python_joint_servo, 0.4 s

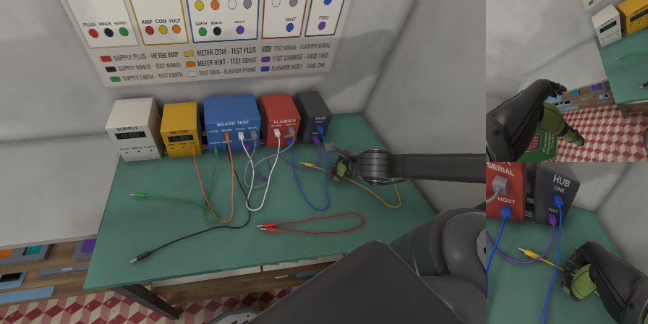R joints 94 100 -133 117 -160 47 -67, 333 -508 -4, 17 12 -98, 59 -81 0, 0, tips 18 38 106, 19 51 108, 7 43 74, -10 40 66, -22 40 60. L joints 110 96 -86 142 81 -81 46, 331 326 259, 0 0 -100, -100 0 0, 96, tips 15 12 123, 21 -106 124, 4 -106 125, -13 -107 122, -28 -104 102. Torso joints 461. Base. Head -29 50. Camera 87 -38 576, 57 -32 -76, -49 -87 0
right.servo_j([1.642, 1.750, -2.323, 2.036, -2.788, 0.813, -1.174])
right.gripper.move(0.000)
right.move_thumb(0.018, 0.038, 0.106)
right.move_index(0.019, 0.051, 0.108)
right.move_middle(0.007, 0.043, 0.074)
right.move_ring(-0.010, 0.040, 0.066)
right.move_little(-0.022, 0.040, 0.060)
left.servo_j([1.921, 1.678, -1.498, 2.471, 1.419, -1.409, 0.808])
left.gripper.move(0.096)
left.move_thumb(0.015, 0.012, 0.123)
left.move_index(0.021, -0.106, 0.124)
left.move_middle(0.004, -0.106, 0.125)
left.move_ring(-0.013, -0.107, 0.122)
left.move_little(-0.028, -0.104, 0.102)
torso.move(0.461)
base.move(0.000, 0.000, 0.000)
head.move(-0.510, 0.864)

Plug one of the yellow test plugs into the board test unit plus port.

right.servo_j([1.617, 1.765, -2.287, 2.044, -2.774, 0.813, -1.195])
right.move_thumb(0.019, 0.050, 0.099)
right.move_index(0.022, 0.039, 0.099)
right.move_middle(0.007, 0.043, 0.069)
right.move_ring(-0.010, 0.040, 0.061)
right.move_little(-0.021, 0.040, 0.056)
